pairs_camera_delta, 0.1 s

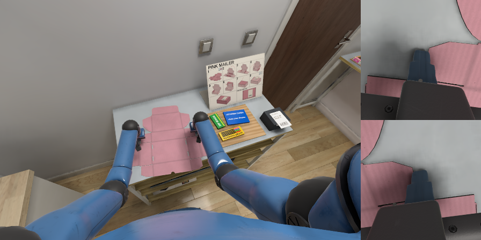R 101 69 1009, 0 33 94, 99 -14 5, 0. L -252 112 980, -7 34 94, 99 -10 11, 0. Base. Head -8 56. Camera 887, 0 -57 -82

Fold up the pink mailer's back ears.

R: position x=-1 y=-3 z=-4 rotation rx=-0.5 ry=-2.5 rz=+1.7 | L: position x=+1 y=-4 z=-3 rotation rx=+0.5 ry=+2.5 rz=-1.7 grip=+1 | base forward=+0 left=+0 turn_left=+0.0
